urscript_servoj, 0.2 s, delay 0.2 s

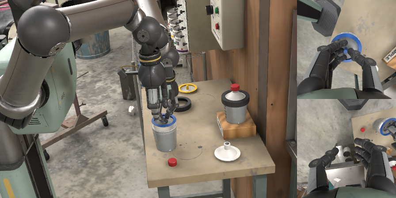R joints 144 31 -118 117 -72 42 81, 442 -146 299, 0 0 -100, -1 100 0, 40, tips 0 -30 144, 23 28 146, 0 28 146, -23 28 146. L joints 120 18 -118 112 -68 28 30, 434 86 132, -15 7 -99, 86 51 -9, 8, tips 0 11 145, 23 -6 145, 0 -14 147, -23 -5 146. Torso joints 723. Base. Camera 577 -1122 868, -14 87 -48, 99 9 -12
servoj([2.5217, 0.5367, -2.0559, 2.0352, -1.2598, 0.7272, 1.4058]) # right
rq_move(174) # right
set_thumb([0.000, -0.030, 0.144]) # right
set_index([0.023, 0.028, 0.146]) # right
set_middle([0.000, 0.028, 0.146]) # right
set_ring([-0.023, 0.028, 0.146]) # right
servoj([2.0911, 0.3155, -2.0508, 1.9487, -1.1829, 0.4954, 0.5234]) # left
rq_move(239) # left
set_thumb([0.000, 0.011, 0.145]) # left
set_index([0.023, -0.006, 0.145]) # left
set_middle([0.000, -0.014, 0.147]) # left
set_ring([-0.023, -0.005, 0.146]) # left
set_torso([0.723])
set_base([0.000, 0.000, 0.0000])

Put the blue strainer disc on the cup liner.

servoj([2.0591, 0.3140, -2.0648, 1.9498, -1.1690, 0.4583, 0.5255]) # left
rq_move(255) # left
set_thumb([0.000, 0.007, 0.143]) # left
set_index([0.023, -0.007, 0.146]) # left
set_middle([0.000, -0.008, 0.145]) # left
set_base([0.000, 0.000, -0.0001])
